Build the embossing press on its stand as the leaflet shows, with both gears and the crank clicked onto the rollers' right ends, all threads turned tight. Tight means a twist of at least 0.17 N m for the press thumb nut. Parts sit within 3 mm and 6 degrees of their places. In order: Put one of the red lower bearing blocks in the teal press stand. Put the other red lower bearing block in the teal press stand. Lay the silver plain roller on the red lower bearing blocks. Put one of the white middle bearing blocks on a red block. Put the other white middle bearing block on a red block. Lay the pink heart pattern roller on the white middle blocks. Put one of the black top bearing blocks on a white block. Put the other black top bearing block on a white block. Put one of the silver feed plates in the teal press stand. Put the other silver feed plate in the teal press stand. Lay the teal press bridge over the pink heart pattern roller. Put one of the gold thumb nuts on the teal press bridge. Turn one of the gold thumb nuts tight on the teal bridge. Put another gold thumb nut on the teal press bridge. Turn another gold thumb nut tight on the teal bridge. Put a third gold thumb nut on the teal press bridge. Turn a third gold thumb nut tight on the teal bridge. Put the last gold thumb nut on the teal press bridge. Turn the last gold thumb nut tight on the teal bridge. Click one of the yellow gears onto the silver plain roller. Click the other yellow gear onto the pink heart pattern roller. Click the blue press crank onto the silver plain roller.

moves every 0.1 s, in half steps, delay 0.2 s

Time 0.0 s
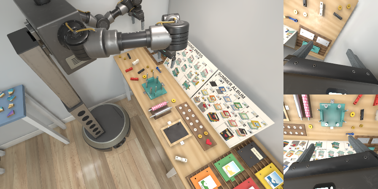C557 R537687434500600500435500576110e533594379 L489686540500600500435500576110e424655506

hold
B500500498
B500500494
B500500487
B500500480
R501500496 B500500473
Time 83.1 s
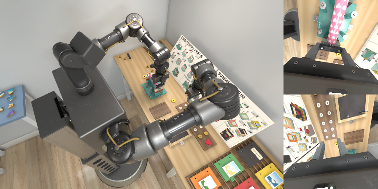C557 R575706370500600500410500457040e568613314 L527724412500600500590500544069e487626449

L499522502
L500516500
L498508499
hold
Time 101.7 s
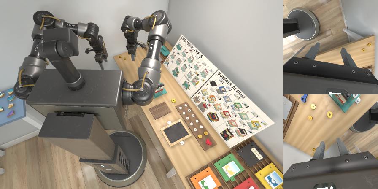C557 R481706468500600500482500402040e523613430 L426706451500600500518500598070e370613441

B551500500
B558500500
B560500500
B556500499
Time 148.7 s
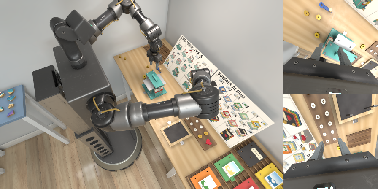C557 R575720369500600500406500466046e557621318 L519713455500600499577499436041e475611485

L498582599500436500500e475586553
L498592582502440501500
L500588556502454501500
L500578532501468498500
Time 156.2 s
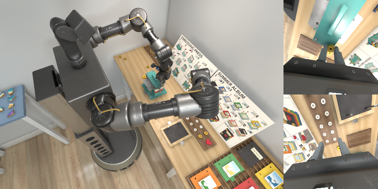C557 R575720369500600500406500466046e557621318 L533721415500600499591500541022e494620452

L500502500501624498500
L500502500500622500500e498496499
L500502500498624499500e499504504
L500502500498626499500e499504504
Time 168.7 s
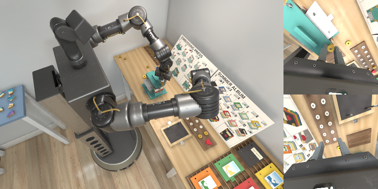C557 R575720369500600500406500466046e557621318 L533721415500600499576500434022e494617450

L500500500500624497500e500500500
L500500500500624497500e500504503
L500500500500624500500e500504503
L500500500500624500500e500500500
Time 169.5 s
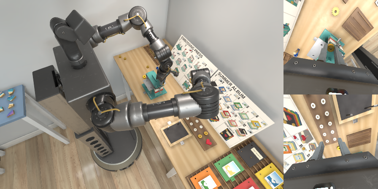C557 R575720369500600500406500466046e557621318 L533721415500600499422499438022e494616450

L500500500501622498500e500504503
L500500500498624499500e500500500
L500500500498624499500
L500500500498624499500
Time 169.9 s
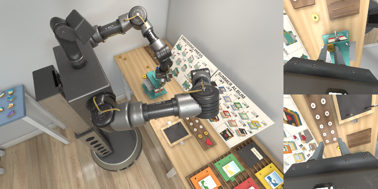C557 R575720369500600500406500466046e557621318 L533721415500600500402500520022e494617450

L500500500501616498500
L500500500501576498500
L500500500501532498500
hold
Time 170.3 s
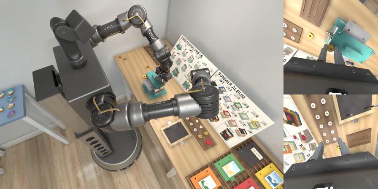C557 R575720369500600500406500466046e557621318 L533721415500600499442500581022e494612447

hold
hold
L500500500500498500510
L500500500500490500509
L500500500500450500500
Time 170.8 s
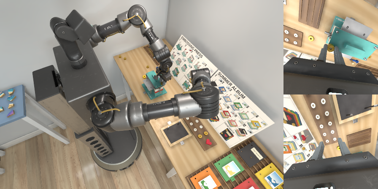C557 R575720369500600500406500466046e557621318 L533721415500600500444500583022e494612446

L500500500500408500500
L500500500500384500500
L500500500500378500500
L500500500500376500500
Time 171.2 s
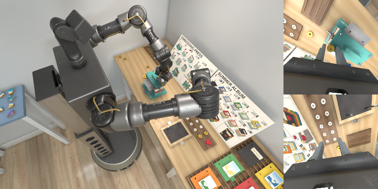C557 R575720369500600500406500466046e557621318 L533721415500600500415500552031e494616450

L498500499499376502500
L500500500500374500500
L500500500500376500500
L500500500500378500500
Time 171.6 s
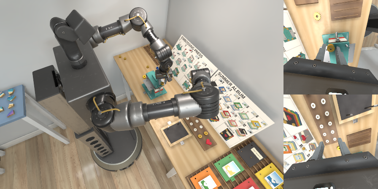C557 R575720369500600500406500466046e557621318 L533721415500600499405500467031e495623454

L499500502499378502500
L500500500499376502500e500516507
L500500500502376501500e501506498
L500498500502376501500e501496496
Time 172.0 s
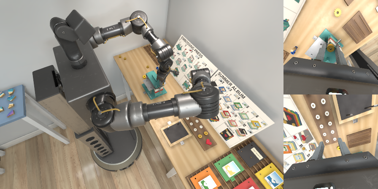C557 R575720369500600500406500466046e557621318 L533721415500600499475499403031e494628457

L498500499500376500500e500500500
L498500499500376500500e500498500
L500500500499378502500e501504498
L500500500499376502500e500500500
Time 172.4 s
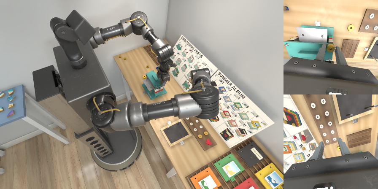C557 R575720369500600500406500466046e557621318 L533721415500600499548499413031e495628457

L499500502500376500500e499496502
L499500502502376501500e500500500
L500498500500376500500e500500500
L498500499499376502500e501506498
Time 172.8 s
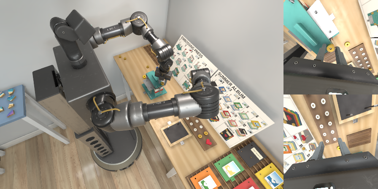C557 R575721369500600500406500466046e557621318 L533721415501600499598499481031e495628457

L500500500499378502500e500500500
L500500500499378502500e500502500
L500500500500376500500e500500500
L498500499500378500500
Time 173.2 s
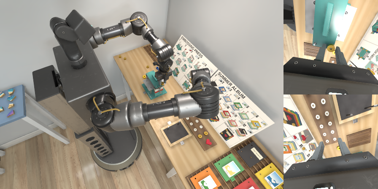C557 R575720369500600500406500466046e557621318 L533721415500600499577500563031e495628457

L500500500500384500483e500500500
L499500502499424502500
L500498500500478500500
L500498500500544500500e500484493
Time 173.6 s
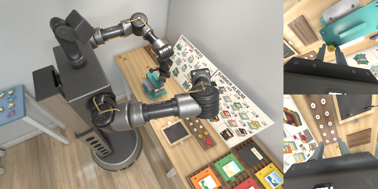C557 R575720369500600500406500466046e557621318 L533721415501600500506500600025e495629457

L500500500500594500500
L500500500500618500500
L500500500500624500500e499466484
L500500500501626498500
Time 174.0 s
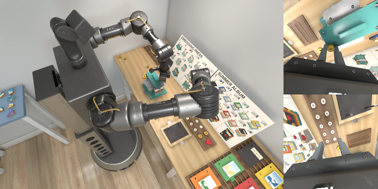C557 R575720369500600500406500466046e557621318 L533721415500600499542501591022e495625455

L500500500501624498500
L500500500501624498500e498468482
L500500500501624498500e499476484
L500498500501624498500e499486492
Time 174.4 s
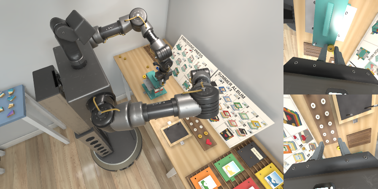C557 R575720369500600500406500466046e557621318 L533721415500600499597500526022e494619452

L500498500498622499500e499496502
L500498500498624499500e499500504
L500498500500626497500
L500500500500626497500e499498502
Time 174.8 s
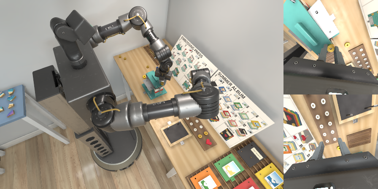C557 R575720369500600500406500466046e557621318 L533721415500600499582500443022e494617451

L500500500501624498500e500504503
L500500500500624500500e500504503
L500500500500624500500e500500500
L500500500500622500500e500502500
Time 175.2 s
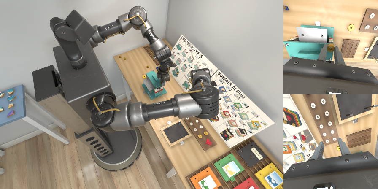C557 R575720369500600500406500466046e557621318 L533721415500600500507500400022e494617450

L500498500498622499500e500496497
L500498500498624499500e500498500
L500500500500624497500e500502503
L500500500500624497500e500500500
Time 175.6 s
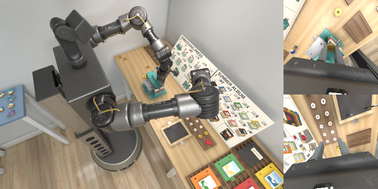C557 R575720369500600500406500466046e557621318 L533721415500600499428499431022e494617450

L500500500501624498500e499500502
L500500500501624498500e500506503
L500498500500622500500
L500498500500624500500
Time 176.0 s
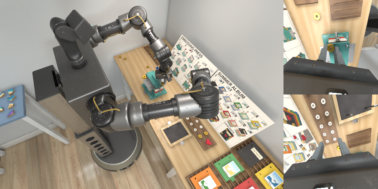C557 R575720369500600500406500466046e557621318 L533721415500600500401500511022e494617451

L500498500500616500500
L500498500500576500500
hold
hold
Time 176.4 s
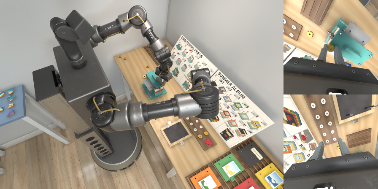C557 R575720369500600500406500466046e557621318 L533721415500600499444500583022e494613447

hold
hold
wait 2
L498496499
hold
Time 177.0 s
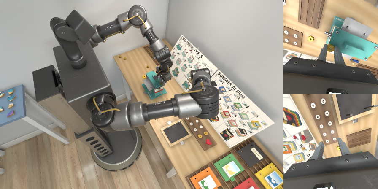C557 R575720369500600500406500466046e557621318 L533721415500600500445500584022e494613447

hold
L498496499500500500510
L498496499500492500509
L498496499500456500500
L500500500500414500500
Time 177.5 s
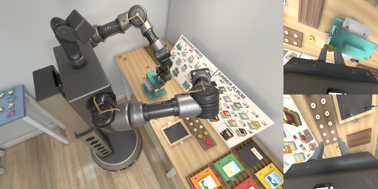C557 R575720369500600500406500466046e557621318 L533721415500600499445500583026e494613447

L500502503500390500500
L500502503500384500500
L500500500500384500500
L498500499500386500500
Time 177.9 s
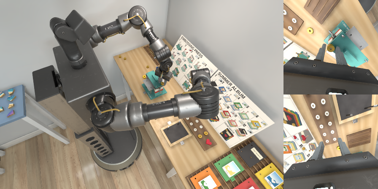C557 R575720369500600500406500466046e557621318 L533721415500600499407500538031e494618451

L498500499500386500500
L500500500500386500500
L500500500499386502500
L500500500499384502500
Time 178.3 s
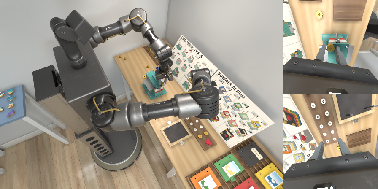C557 R575720369500600500406500466046e557621318 L533721415501600499409500459031e494624455

L498500499500386500500e501520506
L500500500502386501500e500508503
L500498500500386500500e501506498
L500500500500384500500e500500500
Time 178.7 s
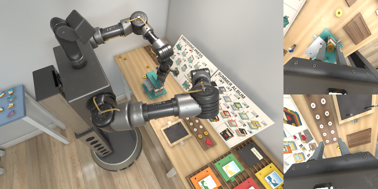C557 R575720369500600500406500466046e557621318 L533721415500600499476499403031e495628457

L497500500500386500500e499496502
L499500502499386502500e500500500
L500500500499386502500e500500500
L500500500500386500500e500500500
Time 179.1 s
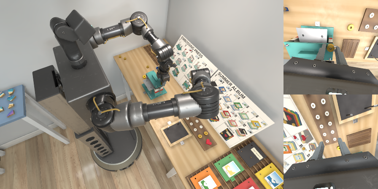C557 R575720369500600500406500466046e557621318 L533721415500600499555499416031e494628457

L500500500500386500500e500500500
L500498500499386502500e500502500
L500500500499384502500e501496496
L500500500502386501500
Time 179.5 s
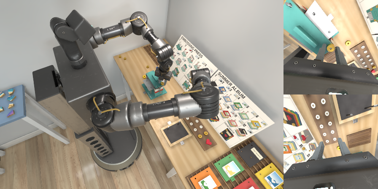C557 R575720369500600500406500466046e557621318 L533721415501600499596499472031e494629457

L498498499502384501500e500498500
L498500499499394502483e500498500
L499500502500432500500
L499500502500480500500
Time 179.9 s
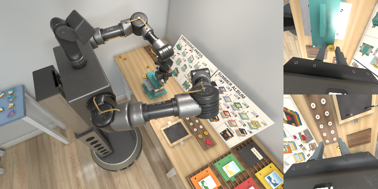C557 R575720369500600500406500466046e557621318 L533721415500600500582500558031e495628456

L498500499500542500500
L500500500500590500500
L500500500500614500500
L500500500500618500500
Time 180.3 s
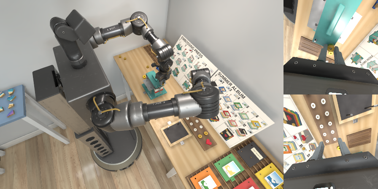C557 R575720369500600500406500466046e557621318 L533721415500600500586500550022e495627456

L500500500500620500500e499468484
L500500500500620497500
L500500500500618497500
L500500500501618498500e498466479
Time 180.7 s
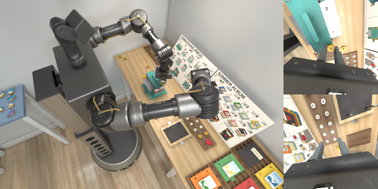C557 R575720369500600500406500466046e557621318 L533721415500600499595500469022e494621453

L500500500501620498500e499476484
L500500500501618498500e499490494
L500500500500618500500e500500500
L500500500500620500500e499504504
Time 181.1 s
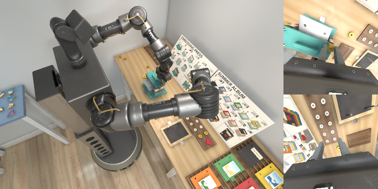C557 R575720369500600500406500466046e557621318 L533721415500600500541499409022e494617451

L500500500500620500500
L500500500500618500500e499498502
L500500500498620499500e500504503
L500500500498620499500e500500500
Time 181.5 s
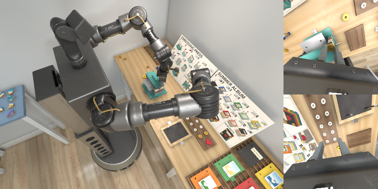C557 R575720369500600500406500466046e557621318 L533721415500600500450500413022e494617450

L500500500498620499500e500500500
L500500500501614498500e501502498
L500500500501572498500
L498500499498530499500
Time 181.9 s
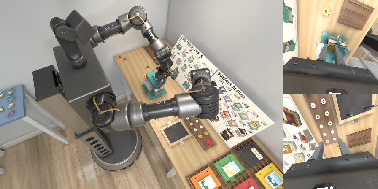C557 R575720369500600500406500466046e557621318 L533721415500600499405499470022e494617450

hold
L500500500500504500500
hold
hold
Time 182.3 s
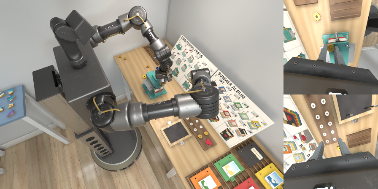C557 R575720369500600500406500466046e557621318 L533721415500600499400500490023e494617451

L500500500500542500500e500498500
L500500500500574500500e500500500
L500500500500562500500
hold
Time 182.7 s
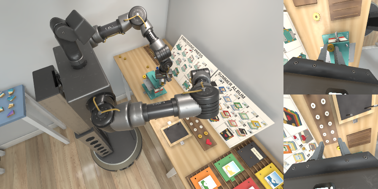C557 R575720369500600500406500466046e557621318 L533721415500600499400500508024e494617450

hold
L498500499500502500500
hold
L498500499500502500510
L500500500500500500508
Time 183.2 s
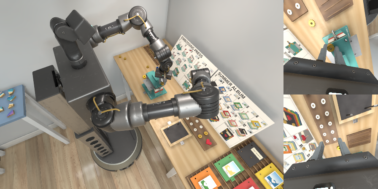C557 R575720369500600500406500466046e557621318 L533721415500600499403500526024e494616450

hold
hold
hold
hold
